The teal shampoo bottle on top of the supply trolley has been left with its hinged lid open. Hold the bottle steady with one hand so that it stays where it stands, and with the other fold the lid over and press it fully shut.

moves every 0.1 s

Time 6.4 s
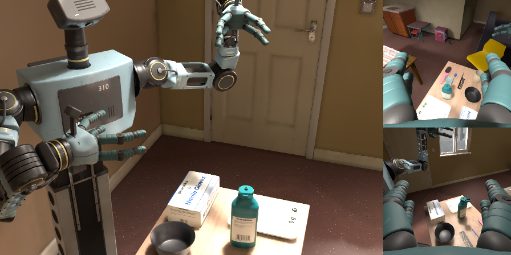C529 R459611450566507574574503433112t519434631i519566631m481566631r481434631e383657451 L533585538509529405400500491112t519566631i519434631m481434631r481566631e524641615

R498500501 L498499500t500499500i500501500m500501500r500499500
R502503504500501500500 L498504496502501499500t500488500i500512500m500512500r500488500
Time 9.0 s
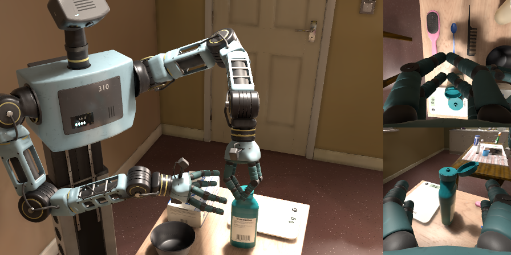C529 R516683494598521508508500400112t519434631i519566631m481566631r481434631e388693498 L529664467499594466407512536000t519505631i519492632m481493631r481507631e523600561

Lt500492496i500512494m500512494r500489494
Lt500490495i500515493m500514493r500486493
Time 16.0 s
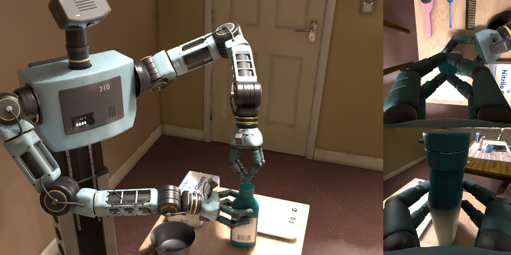C529 R536700496597521508508500400044t519472630i519532631m481531631r481470631e405685494 L535668495499594466407512536000t519505631i519492630m481493630r481506629e527601589

R488497500t500482500i500517500m500517500r500483500 L497453512t500514504i500489504m500488504r500513505
R480495499t500472501i500527500m500526500r500473500 L498455512t500539506i500461506m500460506r500540507
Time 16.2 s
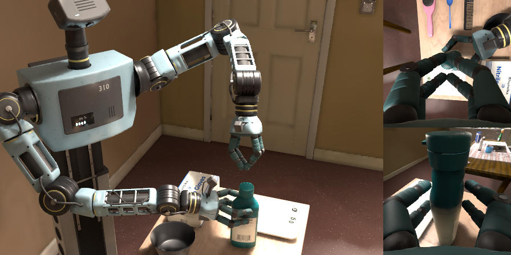C529 R534699496597521508508500400055t519466631i519536631m481535631r481465631e404685494 L534660497499594466407512536000t519507631i519491631m481491631r481508630e526599592

R472493498t500471501i500530500m500528501r500472501 L499462510t500557501i500443501m500443501r500555502
R466489498t500479500m500523500r500477500 L498471507t500547497i500451497m500451497r500550497
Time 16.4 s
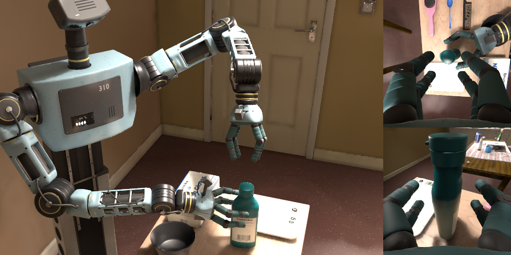C529 R530698496597521508508500400094t519445632i519555632m481553632r481447632e400688495 L535653499499594466407512536061t519540637i519462637m481462637r481536637e525598594

R463484497t500489499m500513499 L498483504t500528494r500531494
R462478497r500494499 L498491502
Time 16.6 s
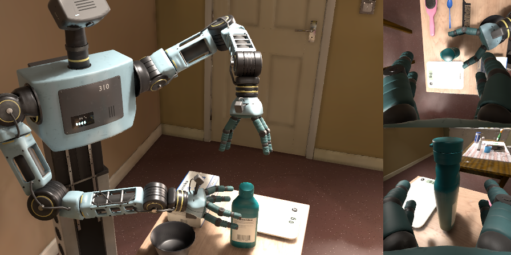C529 R524696495597521508508500400112t519435631i519565631m481564632r481436632e394690495 L534649500499594466407512536111t519564633i519437633m481437633r481562633e525597595

R465472497 L499497501t500503498i500496498m500496498r500505498
R468468497
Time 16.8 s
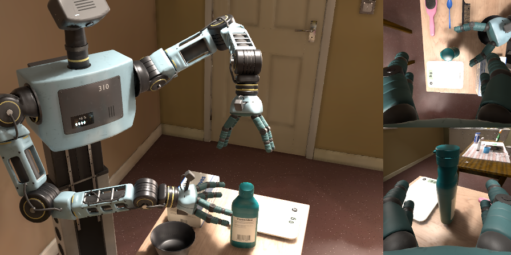C529 R518692495597521508508500400112t519434631i519566631m481566631r481434631e389692495 L534648500499594466407512536112t519567631i519434632m481433631r481566631e525597595

R474470498
R480476499 Lt500499500m500501500r500499500
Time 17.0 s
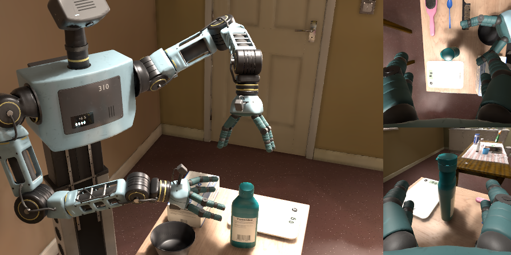C529 R514687494597521508508500400112t519434631i519566631m481566631r481434631e385693496 L535648500499594466407512536112t519567631i519433631m481433631r481567631e525597595

R488486500
hold
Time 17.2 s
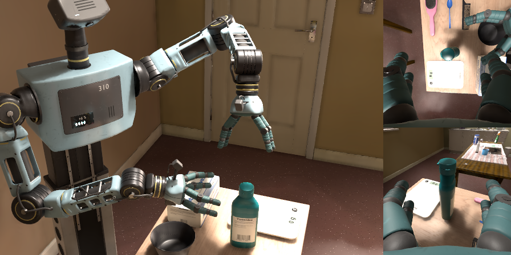C529 R511684494597521508508500400112t519434631i519566631m481566631r481434631e384693496 L535648500499594466407512536112t519566631i519433631m481434631r481566631e525597595

R498497500 Li500501500
hold
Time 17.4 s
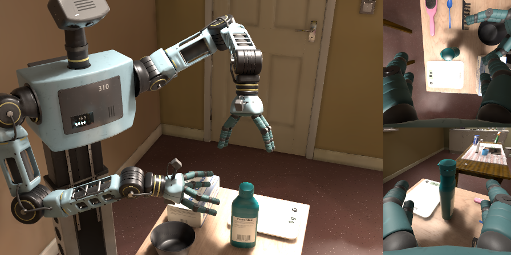C529 R511683494597521508508500400112t519434631i519566631m481566631r481434631e384693496 L535648500499594466407512536112t519566631i519434631m481434631r481565631e525597595

hold
hold
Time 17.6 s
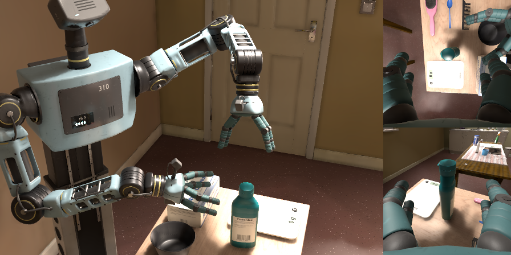C529 R511683494597521508508500400112t519434631i519566631m481566631r481434631e384693496 L535648500499594466407512536112t519566631i519434631m481434631r481565631e525597595

hold
hold
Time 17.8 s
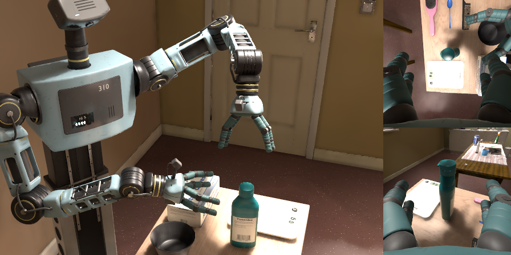C529 R511683494597521508508500400112t519434631i519566631m481566631r481434631e384693496 L535648500499594466407512536112t519566631i519435631m481434631r481565631e525597595

hold
hold
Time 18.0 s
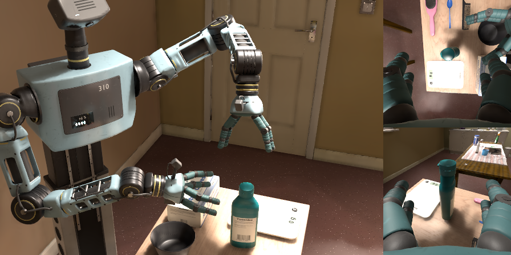C529 R511683494597521508508500400112t519434631i519566631m481566631r481434631e384693496 L535648500499594466407512536112t519566631i519435631m481434631r481565631e525597595

done
